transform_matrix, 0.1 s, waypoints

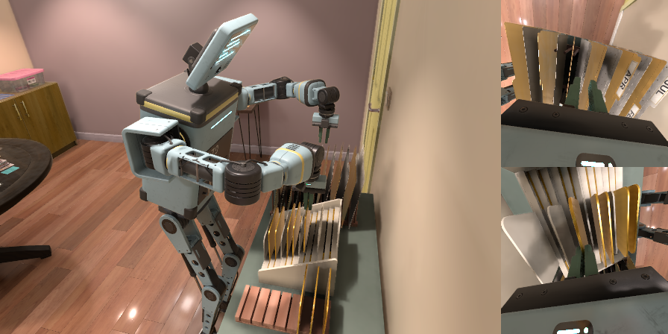R 465 -58 984, 0 0 -100, -99 -10 0, 4. L 437 373 1045, -4 0 -100, 100 9 -4, 17. Base. Camera 647 -994 1686, -34 80 -49, 93 36 -5
right matrix: 0.104 -0.995 0.000 0.465 -0.995 -0.104 0.001 -0.058 -0.001 -0.001 -1.000 0.984; gripper: 0.004
left matrix: -0.086 0.996 -0.040 0.437 0.996 0.086 -0.003 0.373 0.001 -0.040 -0.999 1.045; gripper: 0.017
base: 0.000 0.000 0.000

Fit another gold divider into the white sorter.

right matrix: 0.105 -0.994 -0.002 0.468 -0.994 -0.105 0.000 -0.057 0.000 0.002 -1.000 0.978; gripper: 0.000
left matrix: -0.086 0.995 -0.040 0.436 0.996 0.086 -0.003 0.373 0.000 -0.040 -0.999 1.044
base: 0.000 -0.001 0.000
